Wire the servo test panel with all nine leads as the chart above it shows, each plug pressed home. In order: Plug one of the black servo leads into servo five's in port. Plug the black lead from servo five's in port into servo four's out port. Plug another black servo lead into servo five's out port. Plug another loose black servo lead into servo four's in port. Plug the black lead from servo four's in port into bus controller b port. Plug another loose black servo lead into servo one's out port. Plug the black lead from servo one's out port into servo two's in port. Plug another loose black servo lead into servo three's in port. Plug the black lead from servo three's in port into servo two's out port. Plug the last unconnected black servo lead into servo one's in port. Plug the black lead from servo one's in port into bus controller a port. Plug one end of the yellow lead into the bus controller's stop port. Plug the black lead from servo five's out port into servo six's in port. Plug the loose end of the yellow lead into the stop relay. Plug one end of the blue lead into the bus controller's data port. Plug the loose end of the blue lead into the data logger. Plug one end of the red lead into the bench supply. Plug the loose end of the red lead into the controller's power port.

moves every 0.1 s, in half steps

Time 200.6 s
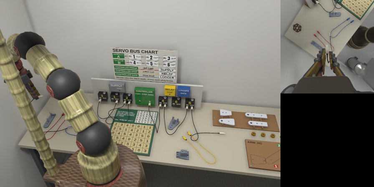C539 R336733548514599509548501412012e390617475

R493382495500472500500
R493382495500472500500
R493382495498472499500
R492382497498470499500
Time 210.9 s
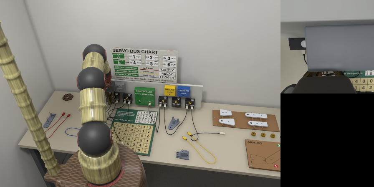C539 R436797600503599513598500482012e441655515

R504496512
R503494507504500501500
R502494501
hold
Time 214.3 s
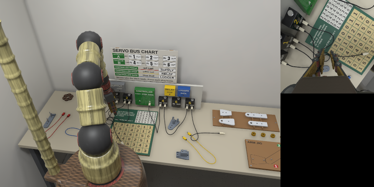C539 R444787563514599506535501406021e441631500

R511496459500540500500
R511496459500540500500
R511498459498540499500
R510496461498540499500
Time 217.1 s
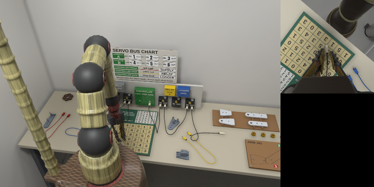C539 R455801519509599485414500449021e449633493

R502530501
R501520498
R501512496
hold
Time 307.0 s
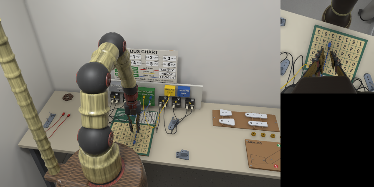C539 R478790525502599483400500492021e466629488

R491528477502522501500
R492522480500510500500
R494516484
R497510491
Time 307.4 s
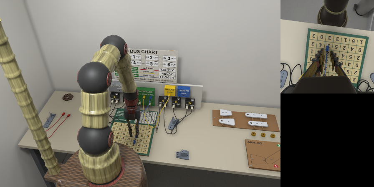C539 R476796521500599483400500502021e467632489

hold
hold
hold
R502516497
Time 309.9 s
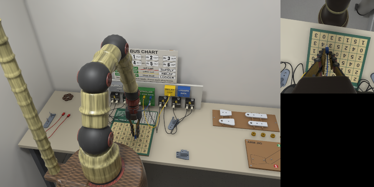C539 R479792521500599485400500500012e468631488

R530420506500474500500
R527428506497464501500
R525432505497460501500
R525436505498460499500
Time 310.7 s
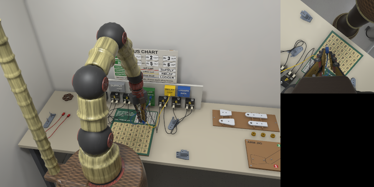C539 R491766525508599486414500449012e468613477

R535454509498460499500
R536458510498460499500
R539458514500462500500
R540462513500462500500
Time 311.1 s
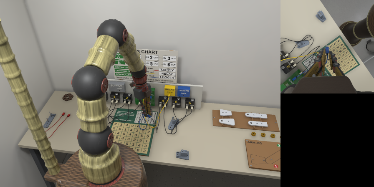C539 R498758528512599489432500427012e469608473

R541466514500462500500
R541470514500460500500
R542472517500460500500
R542474517501460498500
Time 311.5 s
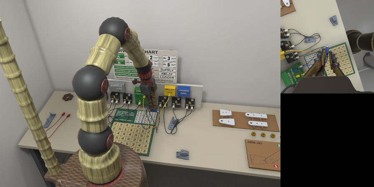C539 R507752531515599493456500410012e472606471

R543476515499462497500
R543474515500462500500
R542472517500460500500
R540474516500460500500
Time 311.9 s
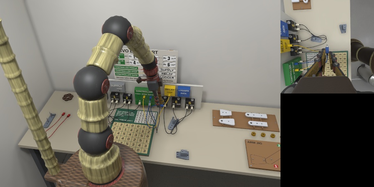C539 R516748535517599497483500401012e475604470

R540476516501462498500
R542476517501462498500
R542478517500460500500
R542480519500460500500
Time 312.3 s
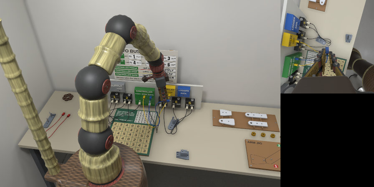C539 R524744539517599502511500401012e478603469

R544482521501462498500
R543486522501462498500
R542490524501460498500
R542496527500460500500
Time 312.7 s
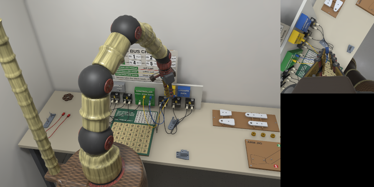C539 R534742544516598507539500408012e482604470

R542500527500460500500
R541506528500462500500
R538512529501462498500
R538516533503460499500
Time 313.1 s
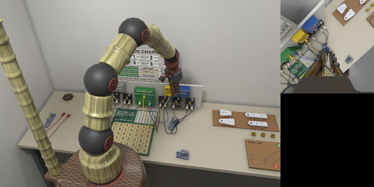C539 R542744551514598511563499422012e488608474

R535518534503460499500
R533524533503460499500
R532524534501460498500
R531528536501460498500
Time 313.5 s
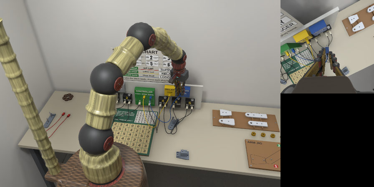C539 R550750558510598514583500444012e495615478

R527534538501462498500
R522542539503462499500
R517546539503460499500
R512552532503464499500
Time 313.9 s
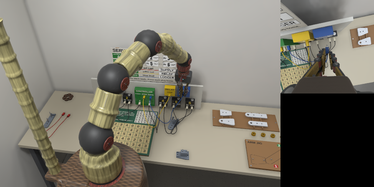C539 R555759567506598517595500469012e501626485

R508556527501470498500
R504552522501480498500
R501542516
R499528509
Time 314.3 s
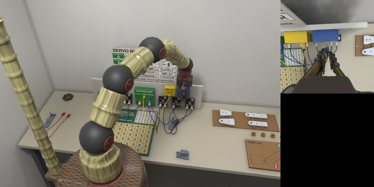C539 R556770571504598518598500480012e505637490

R498516503
R497506501
hold
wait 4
R496496499
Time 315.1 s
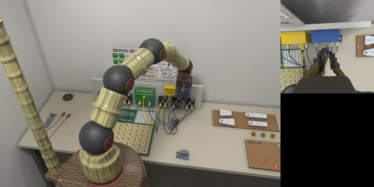C539 R556772572504598518598499480012e505639491

hold
hold
R497496498499498502500
hold
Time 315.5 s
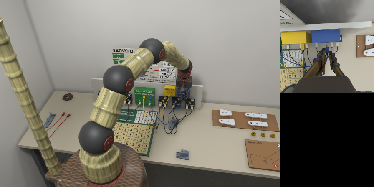C539 R556772572504598518598500480012e505639491

hold
R498494503496500499500
R499494509492500502500
R499496512492498502500
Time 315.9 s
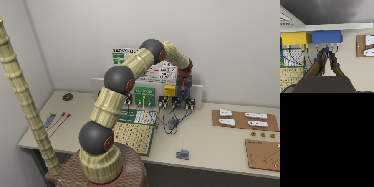C539 R556772573503599515598500481012e505641492

R499498512
R501496513
R501494513
R501494516
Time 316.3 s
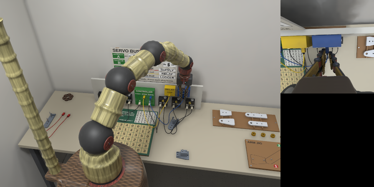C539 R556772575502599512598500482012e506644494

R504494519
R502494518
hold
R500494507
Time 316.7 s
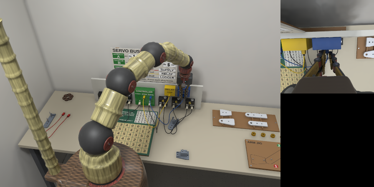C539 R557772576502599511598500482012e506646496

R499494502
hold
R497494501
hold
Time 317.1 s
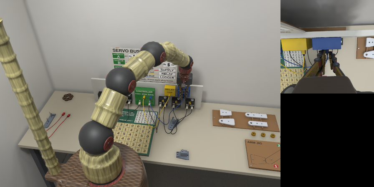C539 R557772576502599512598500482012e506645495

hold
R499494502503500499514
R499494502503500499509
hold
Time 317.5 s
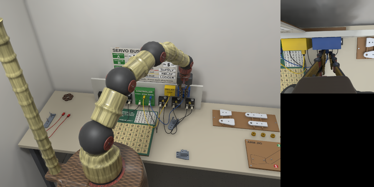C539 R557772577502599513598500482014e506645495

hold
hold
hold
R488486492
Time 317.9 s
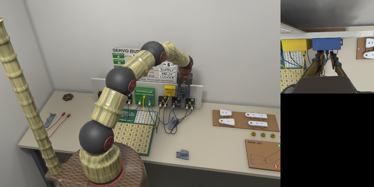C539 R557772577502599513598500482021e506644495

R475470487
R450464488
R421472492
R397486498
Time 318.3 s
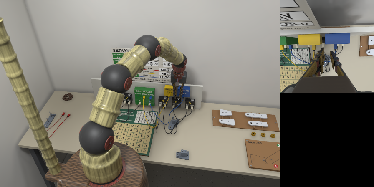C539 R545767575502599514598500482021e500636493

R386492504498502499500
R383496505
R381496503500502500500
R382496502
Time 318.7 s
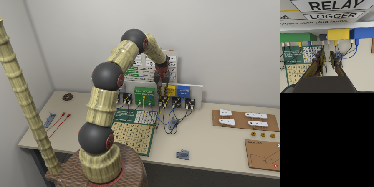C539 R521766577504599513598499480021e488629494

R382496502501502503500
R383496505501504503500
R384496503
R386496504502502501500
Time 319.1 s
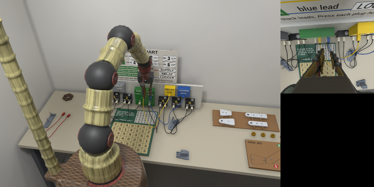C539 R499766578503599514598500478021e475625495

R384496503502504501500
R384496503
R385496501500504500500
R387496502
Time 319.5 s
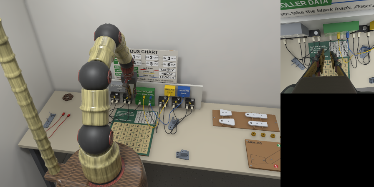C539 R475766579504599514597499476021e461622495

R386496504501504503500
R386498504
R387496502502504501500
R387496502
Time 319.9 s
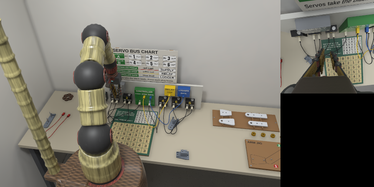C539 R447766580505599515596499473021e448622496

R386496504502504501500
R386496504
R386496504502504501500
R386494504
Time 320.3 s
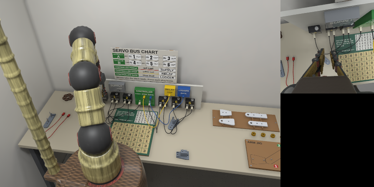C539 R426766582505599515596500470021e435624496

R386496500502504501500
R387496502
R386496504502504501500
R386496504
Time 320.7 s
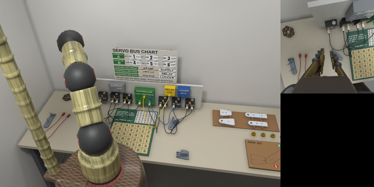C539 R399766583506599516595499468021e422627497

R386496504502502501500
R387502502502502501500
R390514502502504501500
R395534501
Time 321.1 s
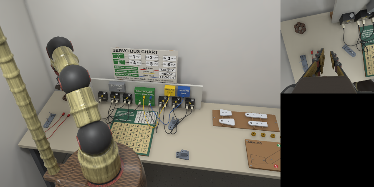C539 R375769584507599516594499465021e409635497

R406554503503502502500
R418572502503502502500
R428582502
R440582500501502503500
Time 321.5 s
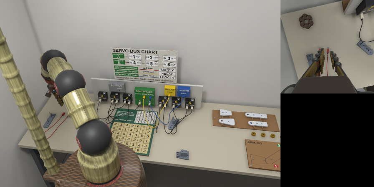C539 R359782585507598516593499464021e398651500

R450572499
R462556498
R474538499503500502500
R482524498
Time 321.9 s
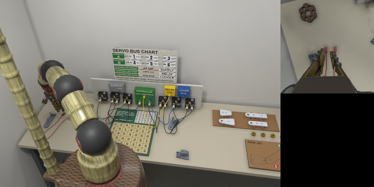C539 R350796586506598516593500463021e393665501

R488514499
R496506499
R501502498
R501496498
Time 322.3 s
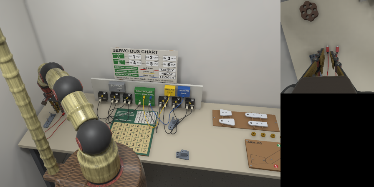C539 R348798586506598517593501463021e392668502

hold
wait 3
R505494496
hold
R505494496
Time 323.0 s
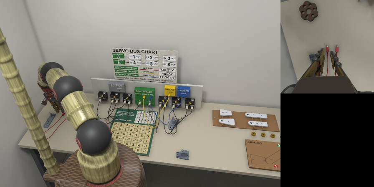C539 R349798586506598517593501463021e392668501

hold
hold
R502516497500498500500
R501534496
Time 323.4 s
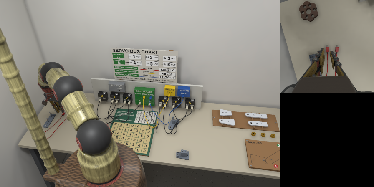C539 R349799586506598517593501464021e392668502

R502542494
R501530496500498500500
R502518497
R502510497
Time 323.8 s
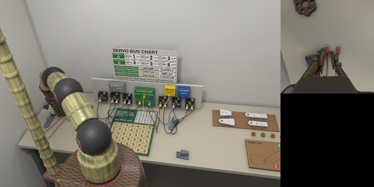C539 R349807585506599516594500465021e391675502

hold
hold
R502502497500500500479
hold
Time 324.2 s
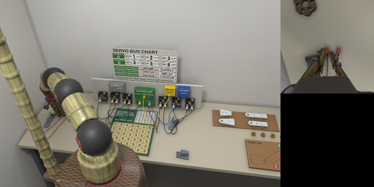C539 R349807585505598516594501465021e391676502

hold
hold
hold
hold
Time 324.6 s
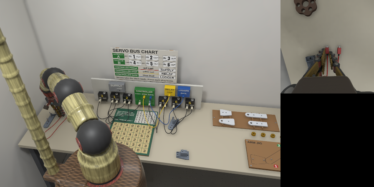C539 R348807586505599516594501465013e391676502

hold
hold
R505496493
R504474491
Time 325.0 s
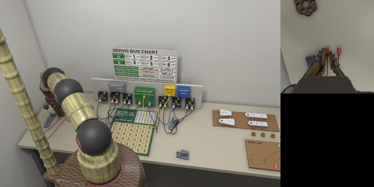C539 R349807585505599516594501465012e391676502

R502448487
R498416482
R499404470500498500500
R497394466500494500500
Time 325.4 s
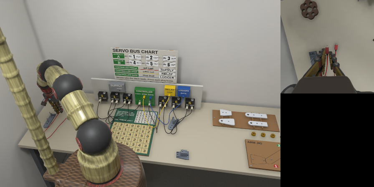C539 R348794582505598517594501466012e392661499

R496392461498492499500
R494390459497492498500
R494390459497492498500
R494386462498492499500
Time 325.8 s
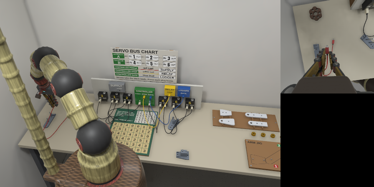C539 R347772574504598518596501471012e393641492

R496386463498492499500
R497384466498492499500
R496384471498492499500
R496382478498492499500
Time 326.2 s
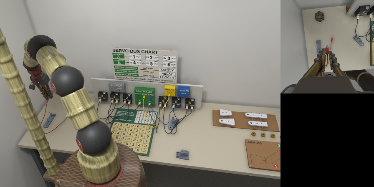C539 R346749568503598518597501477012e397623483

R496382481498492499500
R499382484498490499500
R497380486498490499500
R497380486498490499500
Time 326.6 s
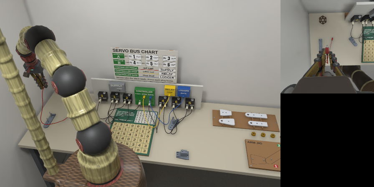C539 R345725565502598518599501484012e401611476

R497380486498490499500
R497380486498490499500
R496380488498490499500
R496380488498490499500
